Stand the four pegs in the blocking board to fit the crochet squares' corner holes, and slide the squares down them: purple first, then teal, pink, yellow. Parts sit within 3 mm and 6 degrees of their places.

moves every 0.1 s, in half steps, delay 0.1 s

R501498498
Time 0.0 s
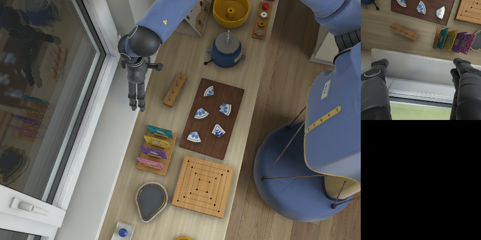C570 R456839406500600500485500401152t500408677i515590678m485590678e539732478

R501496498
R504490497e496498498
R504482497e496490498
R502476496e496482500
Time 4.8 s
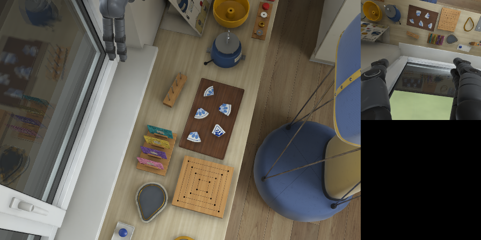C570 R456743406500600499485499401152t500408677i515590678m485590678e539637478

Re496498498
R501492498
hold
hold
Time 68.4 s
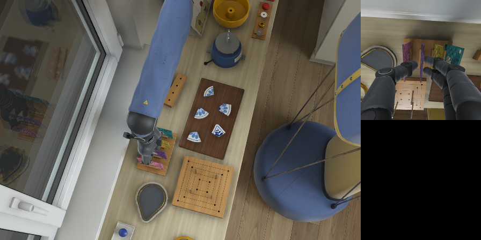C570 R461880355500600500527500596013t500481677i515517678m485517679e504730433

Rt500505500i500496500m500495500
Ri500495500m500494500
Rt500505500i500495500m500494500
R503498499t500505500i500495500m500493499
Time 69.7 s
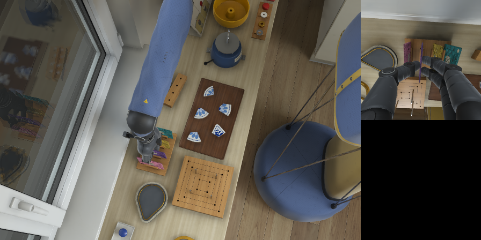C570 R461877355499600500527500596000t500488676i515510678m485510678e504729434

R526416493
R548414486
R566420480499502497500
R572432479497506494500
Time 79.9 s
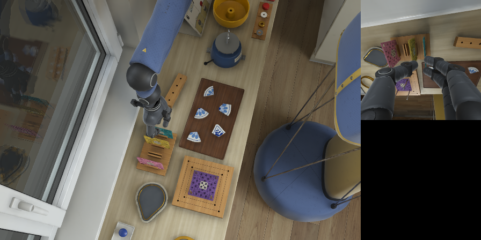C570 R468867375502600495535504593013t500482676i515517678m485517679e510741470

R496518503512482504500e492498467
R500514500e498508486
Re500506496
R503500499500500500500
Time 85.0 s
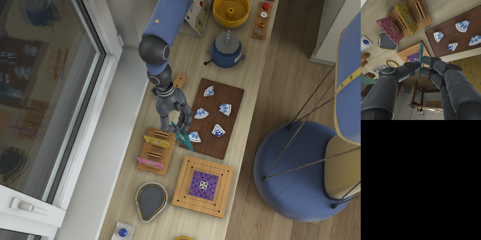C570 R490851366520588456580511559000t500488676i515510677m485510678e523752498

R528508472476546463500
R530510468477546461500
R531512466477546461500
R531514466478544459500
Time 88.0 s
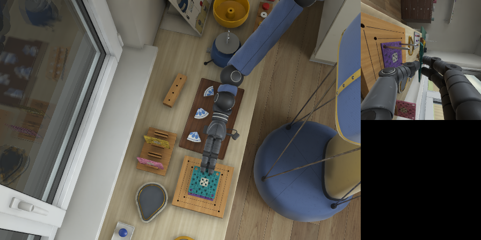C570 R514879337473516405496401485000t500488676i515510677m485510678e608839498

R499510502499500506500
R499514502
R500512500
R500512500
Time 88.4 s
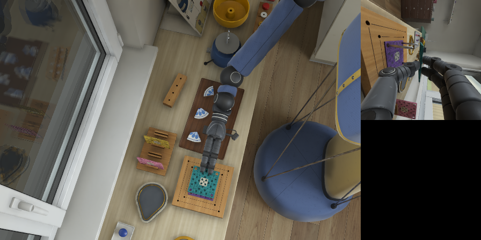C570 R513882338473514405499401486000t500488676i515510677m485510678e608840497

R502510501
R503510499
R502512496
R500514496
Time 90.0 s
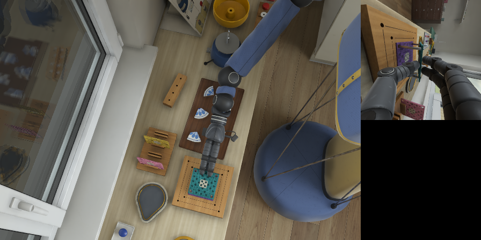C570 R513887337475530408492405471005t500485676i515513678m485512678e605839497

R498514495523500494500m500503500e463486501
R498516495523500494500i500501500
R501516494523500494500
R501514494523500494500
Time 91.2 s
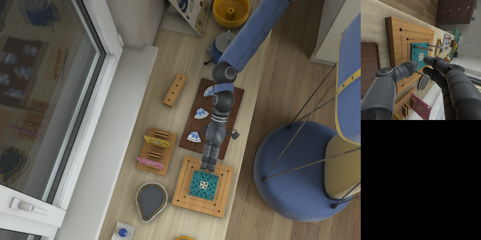C570 R515886342479561423487420441011t500483676i515516678m485516678e590831501

R495450502514468521500
R489462499515454532500
R483468498515448537500
R476470499515448537500
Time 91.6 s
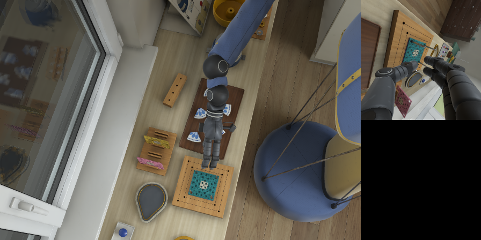C570 R512878343488565425522428434012t500482676i515517678m485517678e576822502

R470470498513448536500e406434494
R467472499514446534500e407432488
R462472499514446534500e411432481
R461474498514448534500
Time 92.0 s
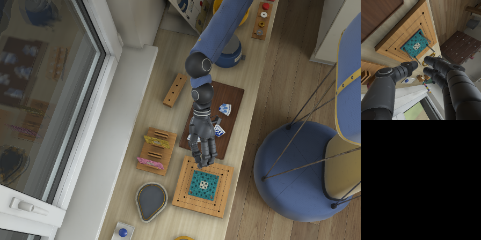C570 R505872343499570429564446446012t500482676i515517678m485517678e557808500

R455474499514446534500
R454474499514446534500
R451476499515446532500
R451480499516446531500
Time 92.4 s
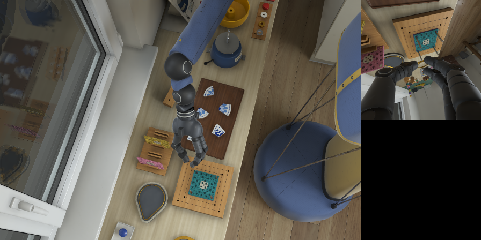C570 R495867343507577437592471474012t500482676i515517678m485517678e539793493

R446482499516446531500
R447484498516446531500
R447484498516446531500
R447486498517446529500
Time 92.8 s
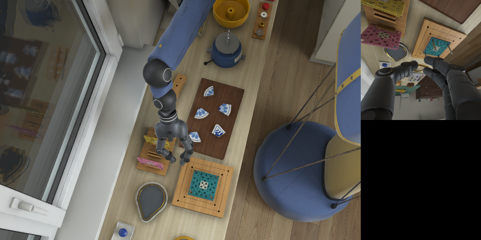C570 R485865344511585448599491507012t500482676i515517678m485517678e528780484

R447488498518444527500
R447492498518444527500
R450496497520444526500
R454498499521444524500
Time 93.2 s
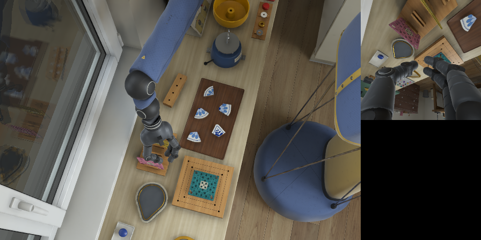C570 R471863344512593466584509553012t500482676i515517678m485517678e513760465

R457500496522444523500
R462506496523444521500
R466510496523444521500
R471512496524446519500
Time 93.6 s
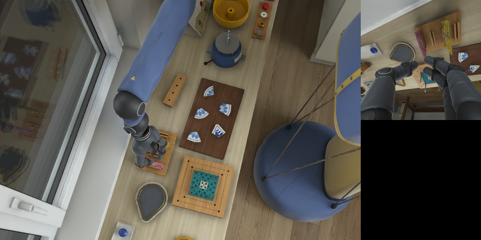C570 R462865344507599485553509584012t500482676i515517678m485517678e507746446

R479516496523454516500
R487520495519464512500
R495518497511480506500
R501514498
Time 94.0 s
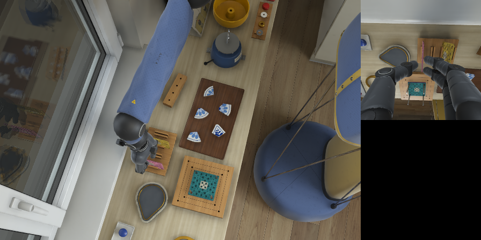C570 R458869344501600499528500596012t500482676i515517678m485517678e506742433

R502508501
hold
hold
R504498497
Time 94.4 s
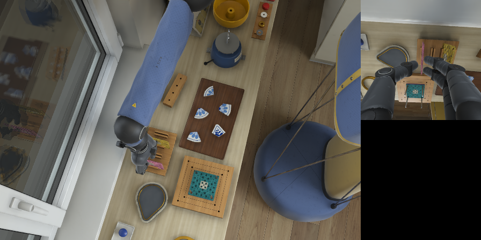C570 R458871344501600499528500596012t500482676i515517678m485517678e506742432

hold
hold
hold
R504512502502500501500
R504526505
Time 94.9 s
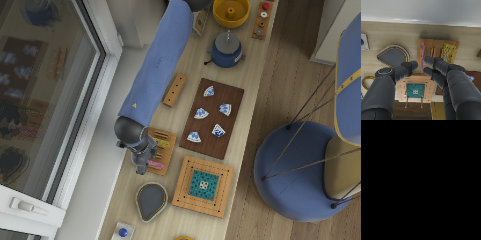C570 R458871344501600499528500596012t500482676i515517678m485517678e506742432

R504530505501500503500
R504524502
R503520499
R501518498
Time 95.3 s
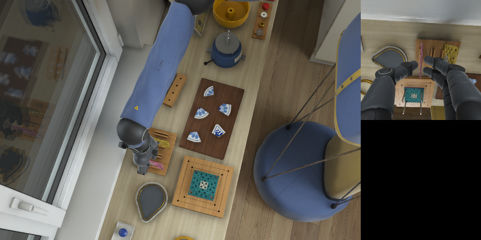C570 R458877345500600500528500596012t500482676i515517678m485517678e507746432

R501510498
R503502499
hold
hold
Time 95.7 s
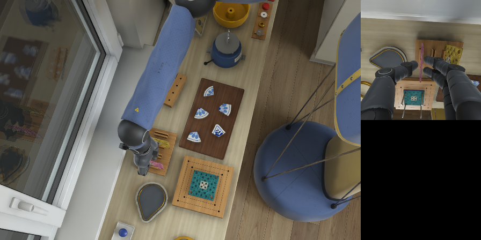C570 R458880345500600500528500596012t500482676i515517678m485517678e507748431

hold
hold
hold
R503496499
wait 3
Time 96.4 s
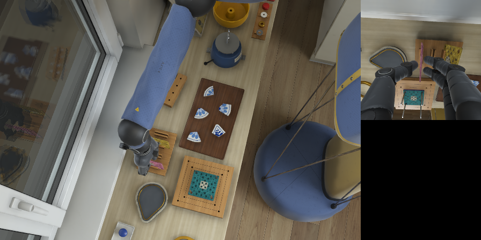C570 R459879345499600500528500596012t500482676i515517678m485517678e507748431

Rt500504500i500495500m500495500
hold
Rt500504500i500495500m500495500
Rt500504500i500495500m500494500
Rt500504500i500495500m500495500
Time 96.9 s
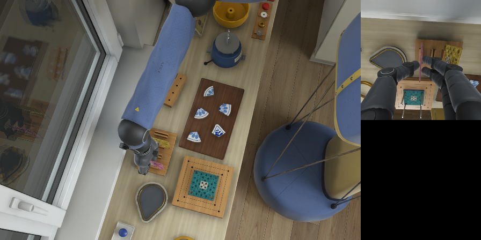C570 R459879345499600500528500596003t500486676i515511678m485512678e507748431

Rt500499500i500499500m500499500
Rt500503498i500498498m500497498
Rt500507496i500495497m500495497
Rt500510496i500494497m500494497
hold
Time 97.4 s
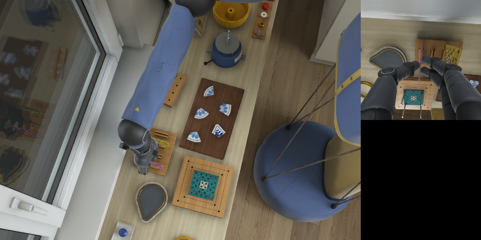C570 R459879345499600500528500596000t500487676i515510678m485510678e507748431

Ri500494498
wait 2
Rm500493497
R501492498
R501484498
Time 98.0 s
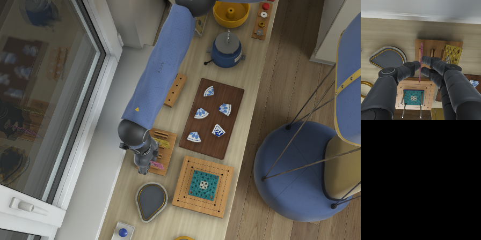C570 R459879345499600500528500596000t500488676i515510678m485510678e507747431

R503466499
R503442499
R516422495
R537412490
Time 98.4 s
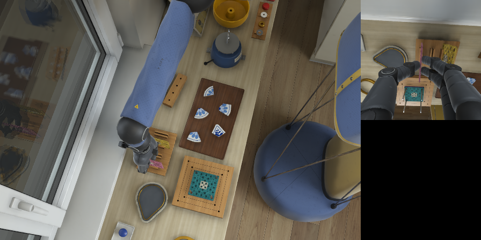C570 R459870345499600500528500596000t500488676i515510678m485510678e506740434

R558416483e494454517
R572424479499502497500e493438510
R564444481491512491500e495452522
R540470492479530480500e503504560
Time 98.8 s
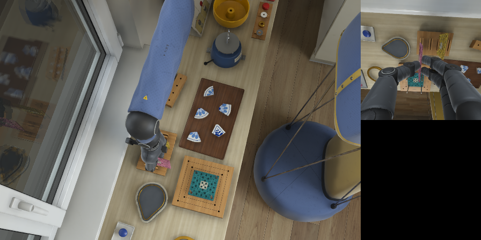C570 R471853341500600499529502596000t500488676i515510678m485510678e504729440

R522488500470542471500
R519496503466546469500
R522498500467548467500
R528500499470548467500
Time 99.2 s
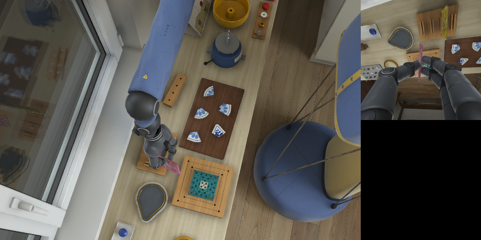C570 R476850340513597479554511584000t500488676i515510678m485510678e506737454

R530500498471546465500
R533502497474546464500
R533506497475548462500
R536508496475548460500
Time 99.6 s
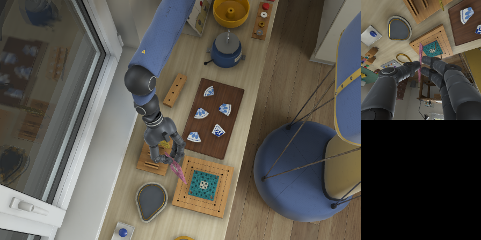C570 R484850340525583451584506553000t500488676i515510678m485510678e516760477

R538510497478546459500
R538512497480544460500
R540514496481544459500
R540516496479544458500
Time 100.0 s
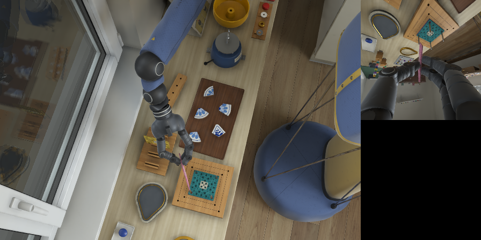C570 R490852339527569433596488526000t500488676i515510678m485510678e527776487

R540516496480542456500
R539518498482542457500
R539522495483542455500
R539524495481542454500
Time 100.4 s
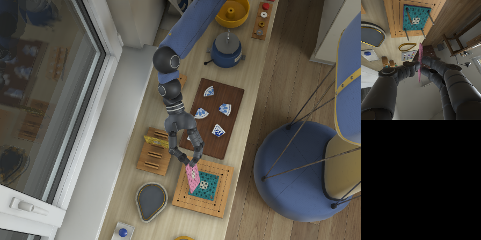C570 R499855339522551417591458499000t500488676i515510678m485510678e545797497

R536526496481540454500
R536526496483538455500
R534528495484540453500
R532530494484540453500
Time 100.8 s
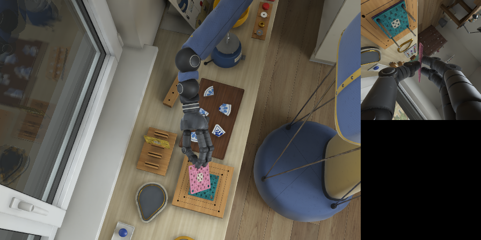C570 R506860338510534406568429481000t500488676i515510678m485510678e567816502

R530534495482538452500
R525536495482538452500
R521538495482538452500
R516540495481538454500
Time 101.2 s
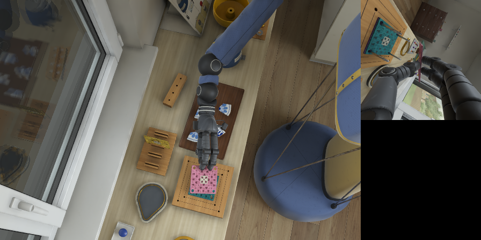C570 R512868337490521403526406477000t500488676i515510678m485510678e598835500

R511540497483532462500
R508536497489524474500
R505528496494514486500
R502520496e510504494
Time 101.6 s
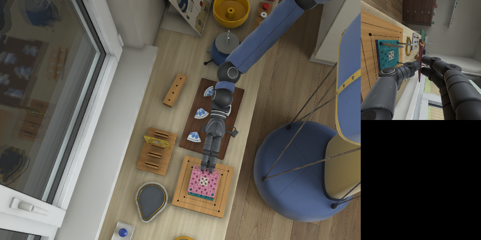C570 R514876337474516405497401485000t500488676i515510678m485510678e613842495

R499514497
hold
R504498497500500500500
Ri500493497m500494498
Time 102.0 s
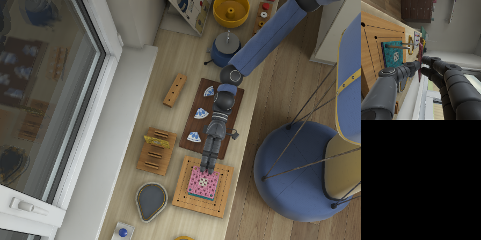C570 R513879337473515405496401485000t500488676i515510678m485510678e613842494

hold
hold
hold
hold
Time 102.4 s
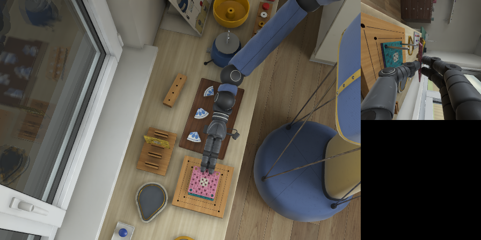C570 R514879337473515405496401485000t500488676i515510678m485510678e613842494

hold
R499504497498500499500
R498510499496500500500
R499514502
R499514502
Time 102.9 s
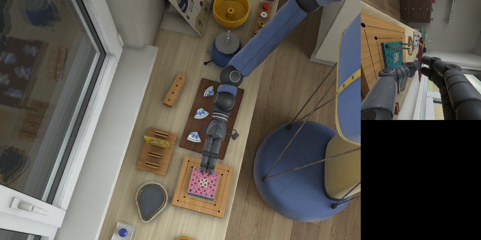C570 R513880337474514405496401487000t500488676i515510678m485510678e613843494

R500510500
R501510498
R501512498
R502512496
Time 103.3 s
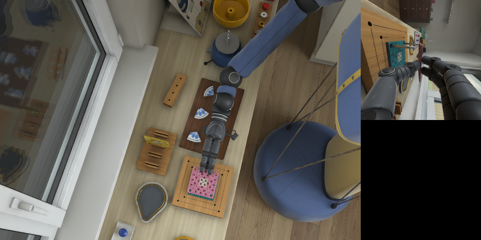C570 R513883338473513404496401487000t500488676i515510678m485510678e613843493

R502514496
R502514496
R501514498
R501514498
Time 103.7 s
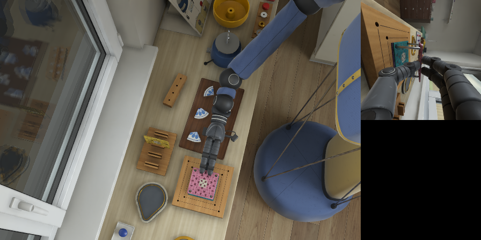C570 R513886338473513405496401487000t500488676i515510678m485510678e613843492

hold
hold
R503498499
hold
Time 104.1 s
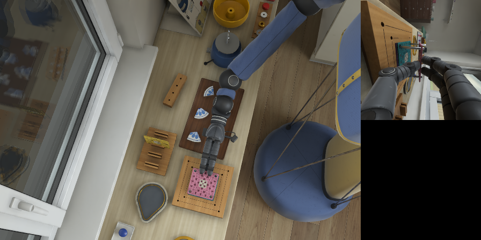C570 R513888338473513405496401487000t500488676i515510678m485510678e613844491

hold
hold
R500496496507498499500t500504499i500496499m500497499
R501492494515498497500t500501500i500499500m500499500
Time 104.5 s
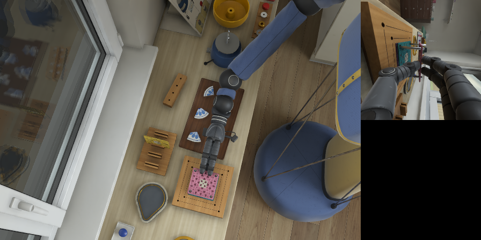C570 R513888338474515405496401485000t500488676i515510678m485510678e612843492

R501490494522500493500t500499500i500502500m500502500
R501492494526500493500t500497500i500503500m500503500
R501500494526500493500t500496500i500504500m500504500
R499510493523500494500t500496500i500504500m500504500
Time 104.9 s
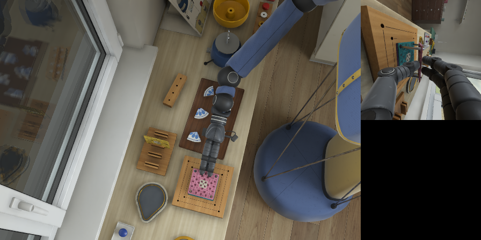C570 R513888337475533409491406468006t500485676i515513678m485513678e608841494

R499514493523500494500
R501516494523500494500
R499516497523500494500
R503514499522500493500
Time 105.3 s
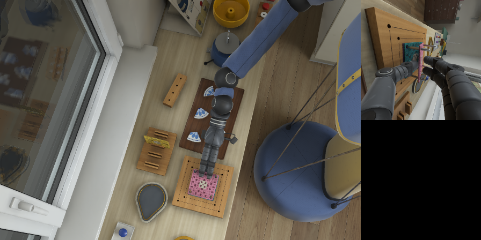C570 R513891336477547415487412455011t500482676i515515678m485515678e603840493

R503506506513500496500
R507502513
R509498518
R508490520503498499500t500501500i500501500m500501500
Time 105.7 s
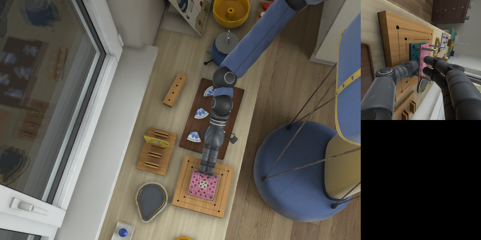C570 R514893339478554419485416448011t500482676i515516678m485516678e600839493

R507464517507498499500t500501500
R505440512512498499500t500499500
R501440507515484510500t500499500
R494452503515468523500
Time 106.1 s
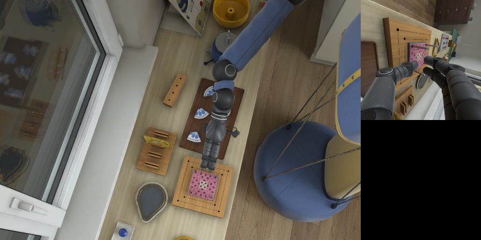C570 R515883343480559422491420441012t500482676i515516678m485516678e595834499

R489464503513458531500
R486470506513452536500e418448519
R482472509512450538500
R478472509512450538500
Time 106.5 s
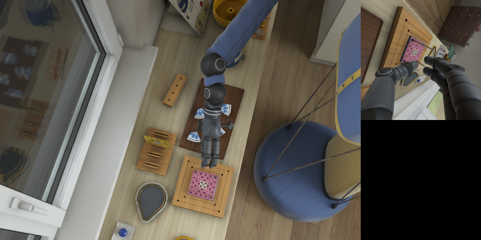C570 R511877344490563423531428438012t500482676i515516678m485516678e579824502

R475472510515450537500
R469472511515450537500
R464474513513450536500
R463476515514450534500
